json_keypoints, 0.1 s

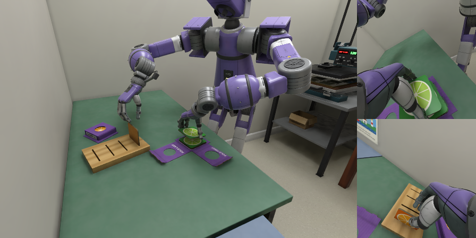R 554 -217 139, 2 16 -99, 95 -32 -3, 25, tips 15 27 125, 21 66 125, 4 67 125, -12 67 122. L 390 -20 56, -7 1 -100, 34 94 -1, 92, tips 14 9 124, 21 -97 125, 4 -98 126, -13 -99 121. Base. Camera 1069 348 491, -75 -49 -44, -55 84 0
{"right": {"points": [551.4, -236.2, 257.2, 532.5, -210.0, 139.5, 575.0, -224.6, 138.0], "thumb": [14.9, 26.6, 124.9], "index": [20.7, 66.4, 125.1], "middle": [3.8, 66.6, 125.4], "ring": [-12.1, 67.0, 121.7]}, "left": {"points": [398.6, -21.5, 175.8, 409.1, 32.4, 55.4, 371.2, -72.7, 56.9], "thumb": [14.3, 8.9, 124.0], "index": [21.1, -97.4, 125.1], "middle": [3.8, -98.2, 125.9], "ring": [-12.6, -98.8, 121.3]}, "base": [0.0, 0.0, 0.000]}

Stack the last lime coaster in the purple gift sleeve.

{"right": {"points": [550.9, -238.6, 254.6, 535.6, -212.6, 136.2, 578.2, -227.5, 136.1], "thumb": [14.9, 26.7, 124.9], "index": [20.6, 66.8, 125.0], "middle": [3.8, 66.8, 125.4], "ring": [-12.1, 66.3, 121.6]}, "left": {"points": [400.7, -19.1, 171.5, 405.3, 30.2, 52.0, 372.7, -61.0, 52.3], "thumb": [15.3, 0.9, 126.0], "index": [20.8, -90.7, 126.1], "middle": [3.8, -97.8, 126.0], "ring": [-12.5, -97.5, 121.4]}, "base": [-0.1, 0.2, 0.000]}
